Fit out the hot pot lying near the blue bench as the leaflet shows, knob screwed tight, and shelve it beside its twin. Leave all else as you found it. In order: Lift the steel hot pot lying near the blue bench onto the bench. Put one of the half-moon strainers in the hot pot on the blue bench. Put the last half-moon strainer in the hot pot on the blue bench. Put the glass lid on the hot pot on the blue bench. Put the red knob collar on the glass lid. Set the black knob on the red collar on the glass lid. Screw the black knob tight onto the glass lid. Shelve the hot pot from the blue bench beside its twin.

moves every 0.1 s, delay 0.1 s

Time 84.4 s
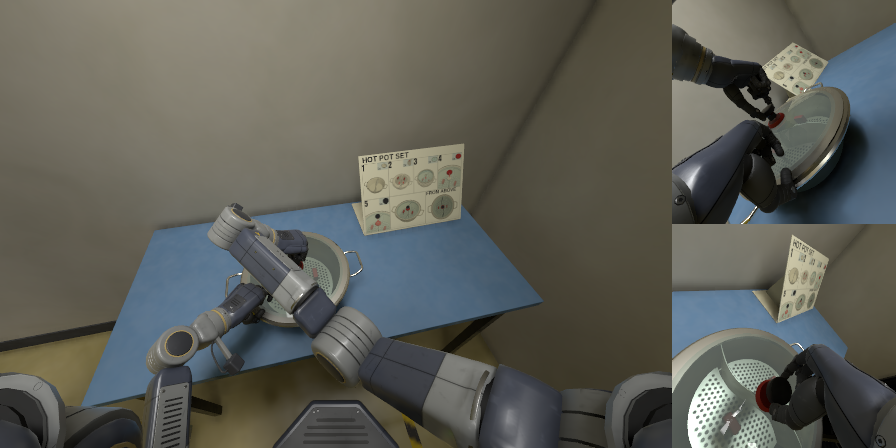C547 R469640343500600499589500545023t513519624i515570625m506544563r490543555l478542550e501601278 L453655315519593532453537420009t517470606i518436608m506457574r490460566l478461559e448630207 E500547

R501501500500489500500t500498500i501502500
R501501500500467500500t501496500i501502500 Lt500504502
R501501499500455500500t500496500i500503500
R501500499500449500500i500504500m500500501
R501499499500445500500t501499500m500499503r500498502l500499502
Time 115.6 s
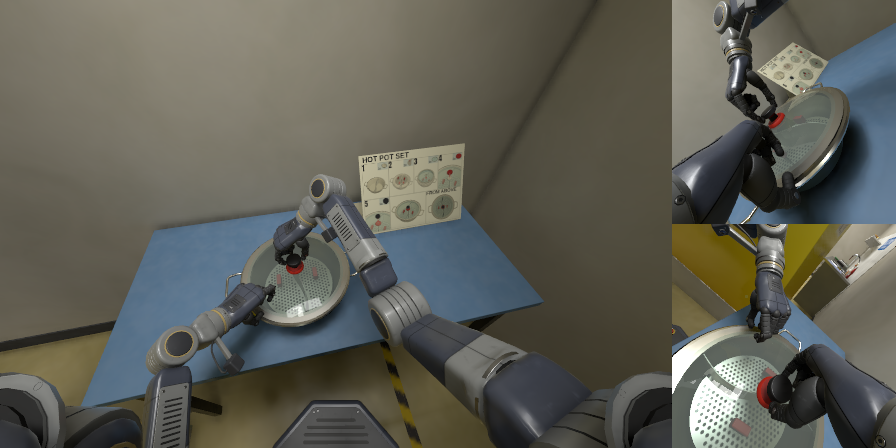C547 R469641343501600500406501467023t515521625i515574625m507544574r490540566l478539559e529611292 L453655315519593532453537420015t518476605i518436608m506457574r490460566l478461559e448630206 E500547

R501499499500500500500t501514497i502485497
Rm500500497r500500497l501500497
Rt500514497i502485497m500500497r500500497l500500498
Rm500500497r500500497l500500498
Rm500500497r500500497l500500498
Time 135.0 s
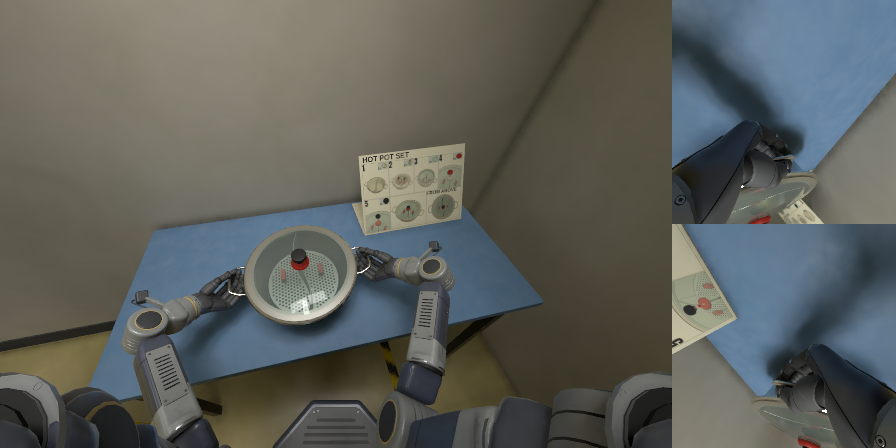C547 R522649354423495564496600503000t516547622i521559625m504549625r488549622l473552610e532634248 L429649337549495587497400495000t517451621i521438626m504452625r487450621l472447609e453637231 E500547

R530497478500506501500t500509496i500492497 L528495499500506500500
R531498477500507501500t500510496i499492497 L528495500500506500500t500493497r500502499
R526497481500505500500t501511496i499491497m500496498l499499500e565504464 L524496500499505500500t500492496i500509497
R520495485500504500500t501512495i500490497e566497471 L520497499499504499500i500510497m500503498
R517496485500504501500r501497498e548493476 L517498499499504499500t500491496i500511497
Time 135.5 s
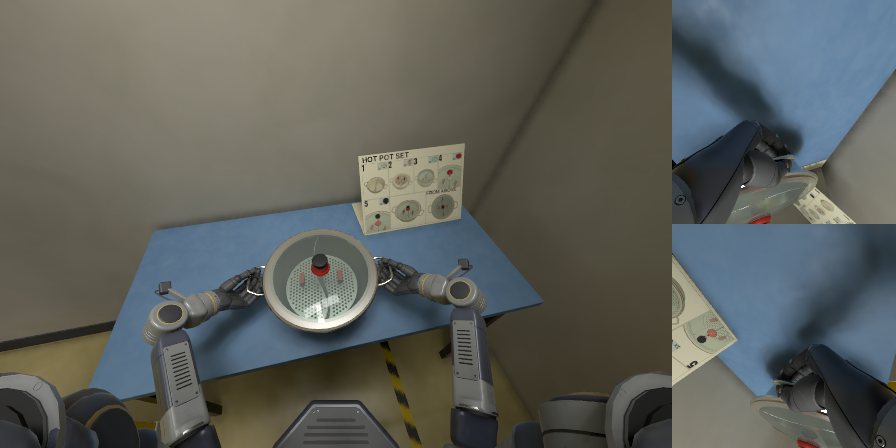C547 R537648345430495571497600504000t516548622i521558625m504547625r487549622l473551609e560636231 L442648337558495581497400496000t517450621i521439625m504453624r487449621l472447609e453636228 E500547

R518498484499504501500t501513494i500488496m501496498e531492479 L517498499500504499500t500490495l500502499
R518497484500504501500t501514493r501495498 L517497500500504499500t501489495
R516497486500504501500t501515493i499487496m500496498r500496498 L515497499499504500500t501488494i499512496m500504498r501503499
R511498490t501516492i499487495 L511497499l499501500
R506498494t502517491i499486494m500495497r501495497l498498499 L506498499500501499500t501487493i500513495
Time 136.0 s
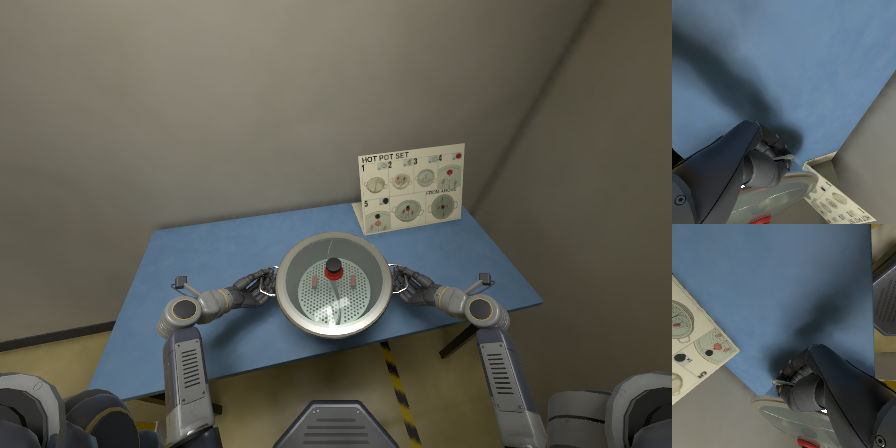C547 R546648338435494576497600504000t516548622i521558626m504546624r487549622l473552609e572632221 L451648337564495577497400496000t516450621i520439625m504455623r488450621l473447609e452636227 E500547

R502498497499501501500t502518491i499485494 L502498499t502486493i500514495
R499498498t502519490 Lt502485492m501503498r500504498
Lt502484492i499514495
Ll498502500
Lr501504498
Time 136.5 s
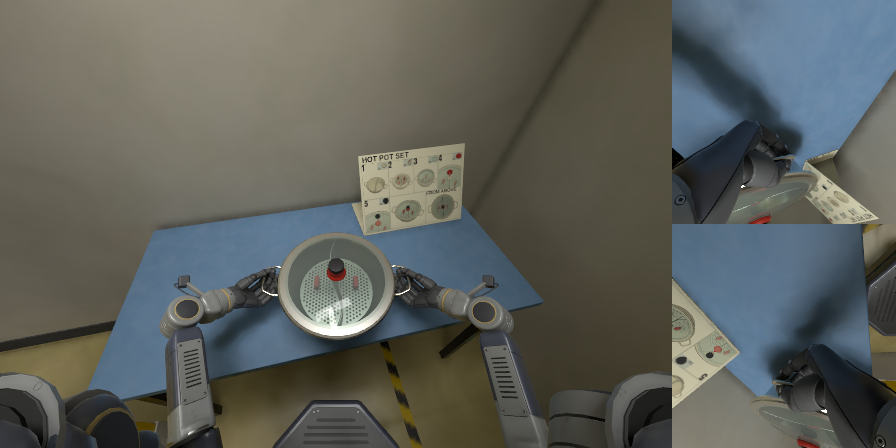C547 R546648338435495576497600504000t516549622i522558625m504544623r488549622l473551609e572632220 L452648337564495577497400496000t516449621i520439625m504455623r487450621l472447609e452636227 E500547

hold
R500497498 L499498498
hold
hold
hold
B498500501
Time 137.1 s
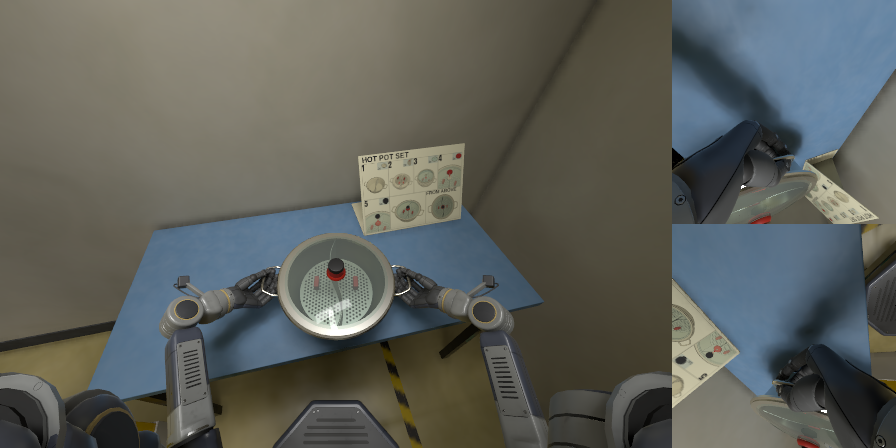C547 R546648338435495576497600504000t516549622i522558626m504544623r488549622l473551609e572632220 L452648337564495577497400496000t517449621i520439625m504455623r488450621l472447610e452636227 E500547

B491501502
L499497498 B482502505
Ri498484493l497499500 B472503508
B463504510
B455505512
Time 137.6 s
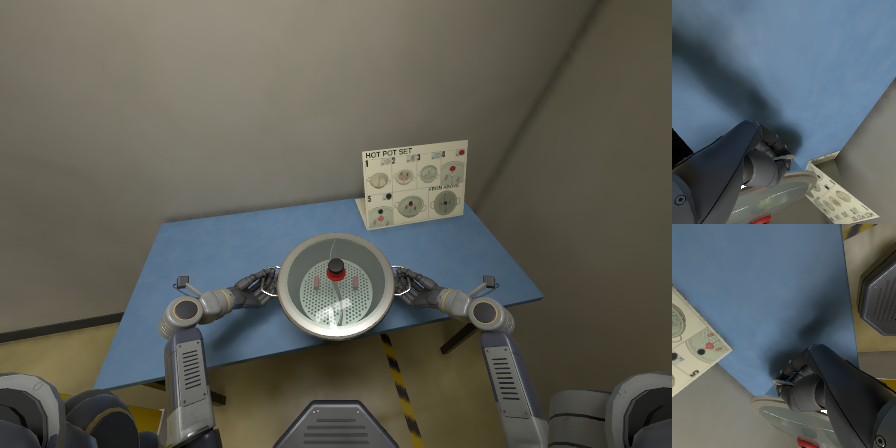C548 R546648337435495576497600504000t516549622i520558625m504544623r488549622l472551609e572631218 L451648336564495577497400496000t517449621i520439625m504455623r488450621l472447610e452636225 E500547

B449505514
B443506516
B439506517
B436506518
B434506519
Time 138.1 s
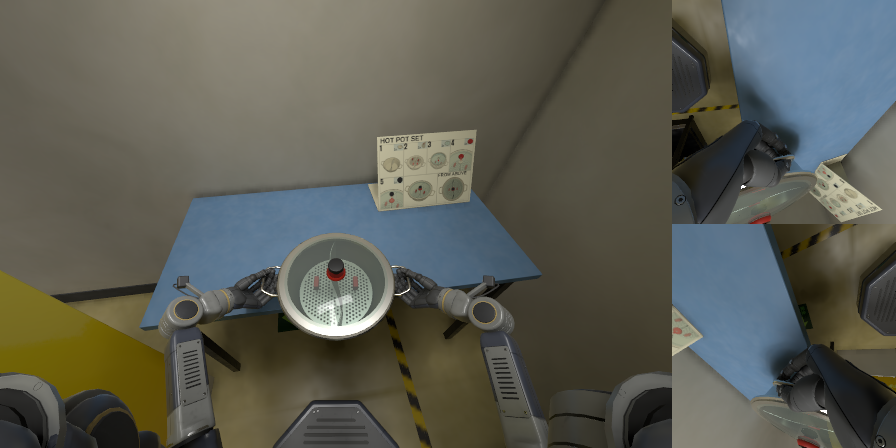C547 R546648337435495576497600504000t516549622i520558625m504544623r487549622l472551609e573632219 L452648337564495577497400496000t517449621i520439625m504455623r488450621l472448610e453636226 E500547

R500498498 B433507519
B435507518
Rt504518491 B437506517
B441505516
B446505515
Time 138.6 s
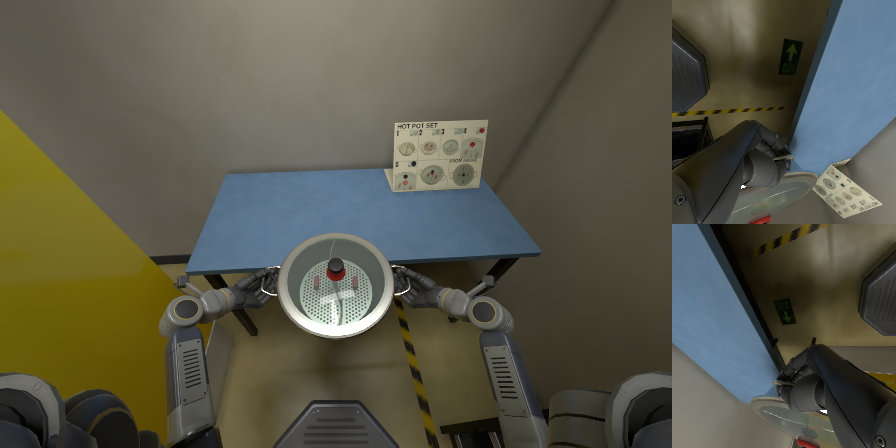C547 R546648338436495576497600504000t516549622i520558625m504544623r487549622l472551609e573632221 L452648338564495577497400496000t517449621i520439625m504455623r488450621l472448610e453636228 E500547

B453505514
B460505512
B468504509
Lt501485492 B476502506
B486501504
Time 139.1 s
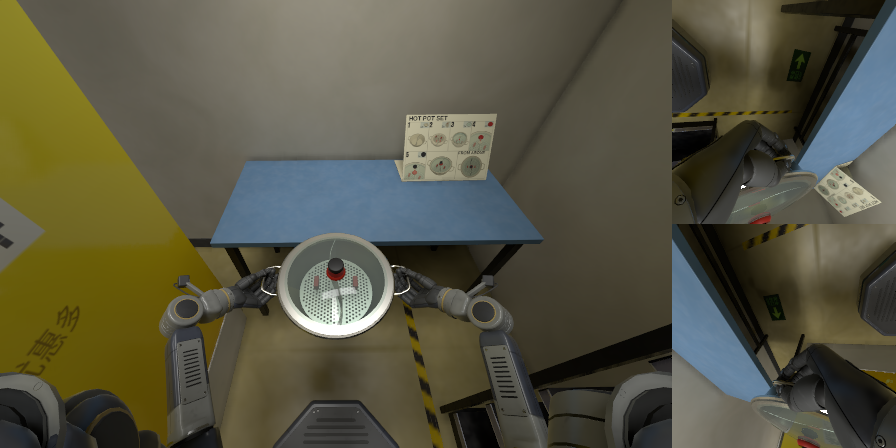C547 R546648338436495576497600504000t516549622i520558625m504544623r488549622l472551609e573632221 L452648338564494577497400496000t516449621i520439625m504455623r488450621l472448610e453636228 E500547

B494501501
B493500500
B484500500
B473500500
B462500500
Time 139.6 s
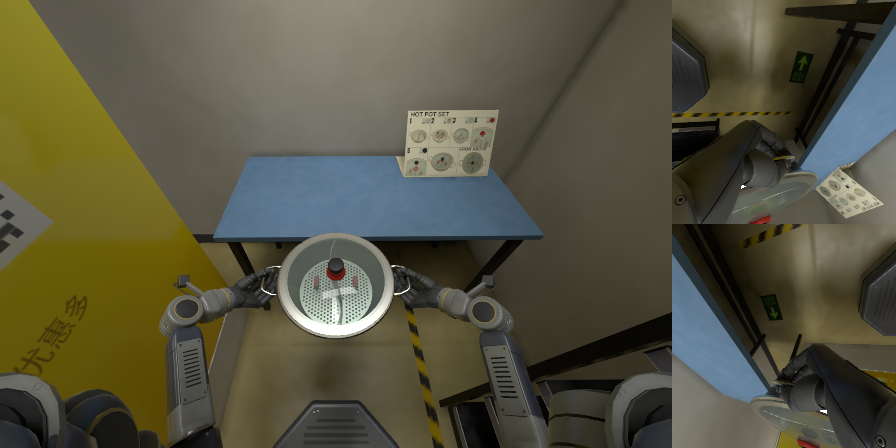C548 R546648336435495576497600503000t516549622i520558625m504544623r488549622l472551609e572631217 L451648336564495577497400496000t516449621i520439625m504455623r488450621l472448610e452636224 E500547

B453500501
B446500501
B441500500
B437500500
B436500501
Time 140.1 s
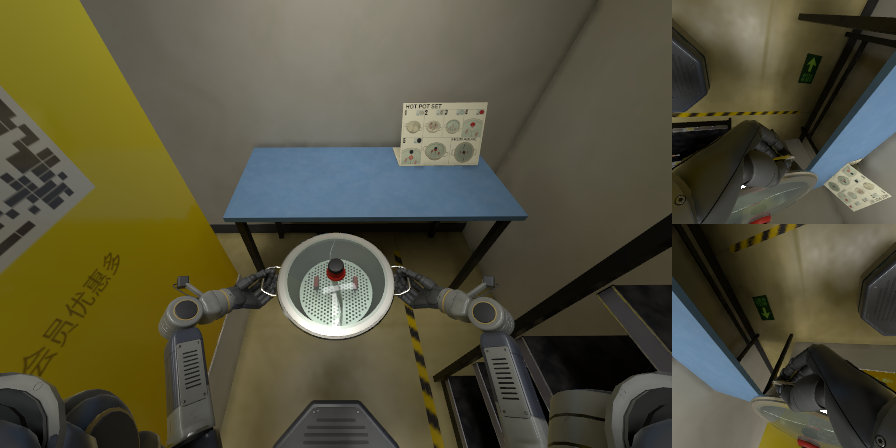C547 R546648337436495576497600504000t516549622i520558625m504544623r488549622l472551609e572632219 L451648337564495577497400496000t516449621i520439625m504455623r488450621l472448610e452636226 E500547

B436500501
B438500500
B441500500
B447500501
B454500501
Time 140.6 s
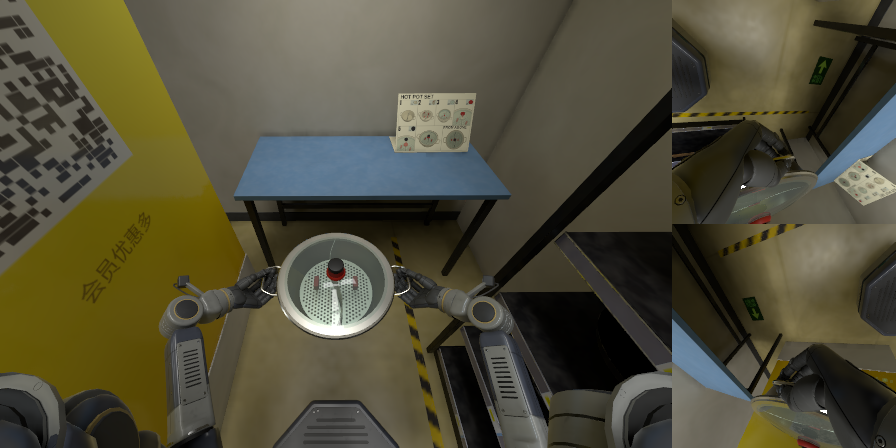C547 R546648338436495576497600504000t516549622i520558625m504544623r488549622l472551609e572632221 L451648338564495577497400496000t516449621i520439625m504455623r488450621l472448610e452636228 E500547

B463500500
B473500500
B483500500
B492500500
Lt501486493l498502499 B494500496
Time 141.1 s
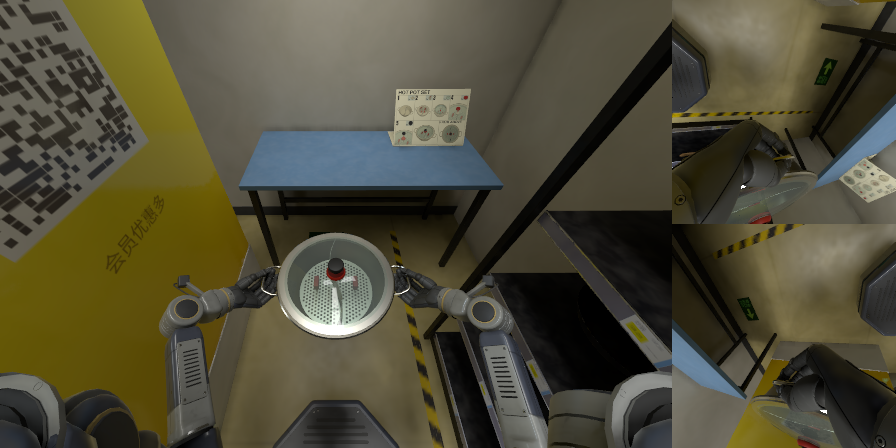C547 R546648338436495576497600504000t516549622i520558625m504544623r488549622l472551609e572632221 L451648338564495577497400496000t516449621i520439625m504455623r488450621l472448610e452636228 E500547

B486500489
B473500481
B462499475
Rt503518491i500484494l497499500 B453499469
B445500464
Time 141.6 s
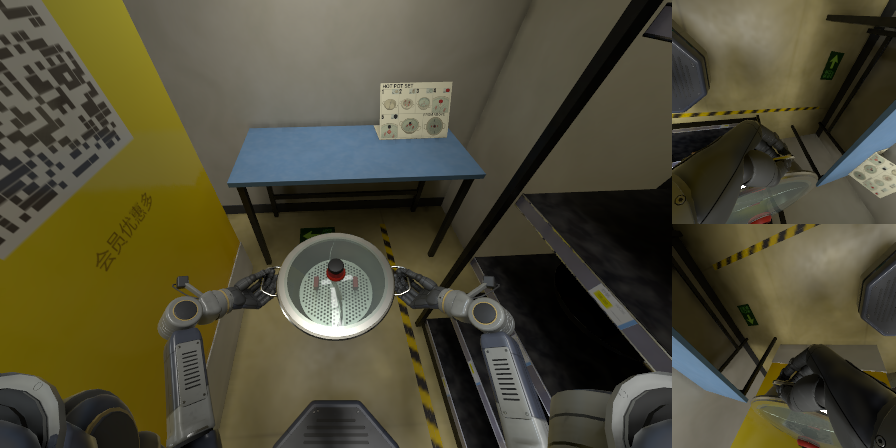C547 R546648337435495576497600504000t516549622i520558625m504544623r488549622l472551609e573631218 L451648336564495577497400496000t516449621i520439625m504455623r488450621l472448609e453636226 E500547

B440501460
Rl498498500 B438501457
B436501456
B436501457
B439500458
